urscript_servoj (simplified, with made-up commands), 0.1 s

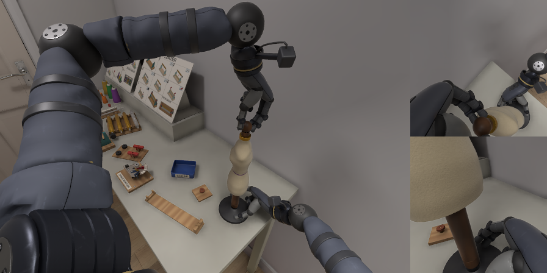R joints 54 -11 -80 41 116 -34 -18, 482 279 824, -49 56 -66, 69 72 9, 66, tips 20 6 125, 24 87 125, 8 87 125, -10 41 64, -21 39 58. L joints 135 58 -118 104 106 -81 28, 478 283 1161, -33 9 -94, -91 23 34, 21, tips 14 -28 124, 24 -65 126, 6 -64 125, -10 -42 57, -22 -42 51. Torso joints 713. Base. Head 45 37. Camera 110 61 1439, 57 57 -60, 71 -71 0
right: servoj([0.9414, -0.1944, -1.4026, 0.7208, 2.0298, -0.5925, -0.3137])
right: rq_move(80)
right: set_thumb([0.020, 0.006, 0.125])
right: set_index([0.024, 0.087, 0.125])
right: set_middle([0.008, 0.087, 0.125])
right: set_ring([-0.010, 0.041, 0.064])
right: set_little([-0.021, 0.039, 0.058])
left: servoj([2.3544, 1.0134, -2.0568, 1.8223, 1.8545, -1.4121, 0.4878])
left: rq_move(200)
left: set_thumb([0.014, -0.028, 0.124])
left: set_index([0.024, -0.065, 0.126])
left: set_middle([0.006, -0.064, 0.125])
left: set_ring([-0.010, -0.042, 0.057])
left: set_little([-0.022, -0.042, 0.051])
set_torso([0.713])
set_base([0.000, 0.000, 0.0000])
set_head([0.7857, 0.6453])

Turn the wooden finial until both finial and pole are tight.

right: servoj([0.9367, -0.2025, -1.4032, 0.7010, 2.0289, -0.5979, -0.3235])
right: rq_move(85)
right: set_thumb([0.015, 0.008, 0.125])
right: set_middle([0.006, 0.086, 0.125])
right: set_ring([-0.010, 0.041, 0.063])
left: servoj([2.2641, 1.0164, -1.9665, 1.7550, 1.9746, -1.4187, -0.0771])
left: rq_move(238)
left: set_thumb([0.016, -0.041, 0.121])
left: set_index([0.023, -0.057, 0.124])
left: set_middle([0.006, -0.060, 0.123])
set_base([0.000, 0.000, -0.0002])
